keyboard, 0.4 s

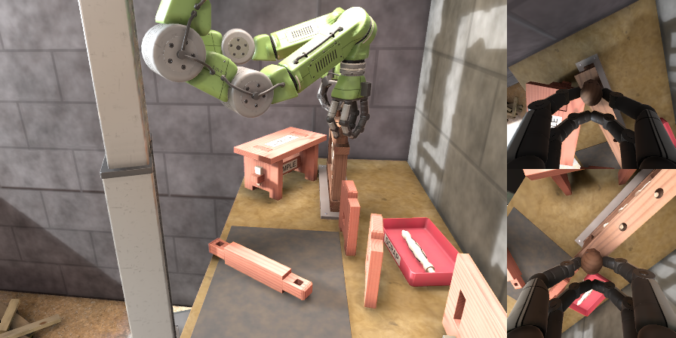R 235 300 940, 0 100 0, 78 0 62, 26, tips 18 -20 146, 18 22 146, -18 6 142, -18 -5 142. L 253 302 1207, 0 100 0, 84 0 -55, 25, tips 18 20 146, 18 -21 146, -18 -6 141, -18 5 141. Base. Camera 534, -1 39 92, 100 2 0

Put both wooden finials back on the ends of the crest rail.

R> a14 s2 e47 x15 index -1 0 -1 L> a7 w12 e47 x15
